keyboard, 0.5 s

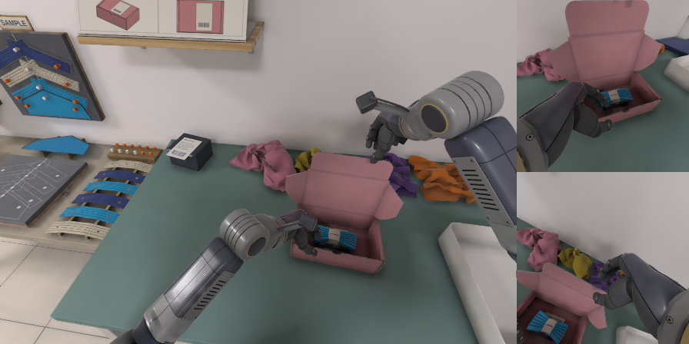R 255 342 449, -6 98 17, 23 -15 96, 29, tips 15 25 125, 24 69 125, 6 69 125, -10 41 65, -22 40 59. L 132 536 339, 58 81 -13, -23 0 -97, 25, tips 15 -26 125, 24 -67 125, 6 -67 125, -10 -40 66, -22 -39 59. Base. Head 8 42. Camera 1421, 0 67 74, 100 0 0

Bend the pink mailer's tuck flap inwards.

R> d2 f18 w4 k1 j1 x3 thumb 0 2 0 index 0 -2 0 middle 0 -2 0 L> d10 f12 w1 x9 thumb 0 -7 -1 index -1 3 -1 middle 0 2 0
